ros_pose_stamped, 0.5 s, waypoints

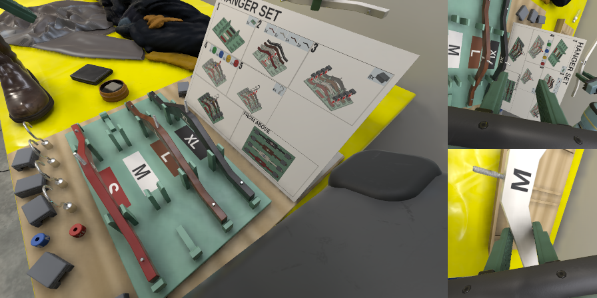R 580 -563 251, 19 -30 -93, 51 -78 36, 29. L 548 -17 351, 22 -62 -75, 12 -75 65, 40. Base. Head -34 52. Camera 218 -42 410, 51 -34 -79, -56 -83 0
right_pose: {position: {x: 0.5800, y: -0.5634, z: 0.2510}, orientation: {x: 0.943, y: 0.279, z: 0.049, w: 0.175}}
right_gripper: {position: 0.0291}
left_pose: {position: {x: 0.5480, y: -0.0173, z: 0.3508}, orientation: {x: 0.932, y: 0.094, z: 0.083, w: 0.341}}
left_gripper: {position: 0.0402}
base: {forward: 0.0000, left: 0.0000, turn_left: 0.000}
head: {pan: -0.591, tilt: 0.909}

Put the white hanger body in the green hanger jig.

right_pose: {position: {x: 0.5778, y: -0.4591, z: 0.3229}, orientation: {x: 0.947, y: 0.282, z: 0.053, w: 0.145}}
right_gripper: {position: 0.0000}
left_pose: {position: {x: 0.5636, y: -0.0470, z: 0.4383}, orientation: {x: 0.857, y: 0.110, z: 0.097, w: 0.494}}
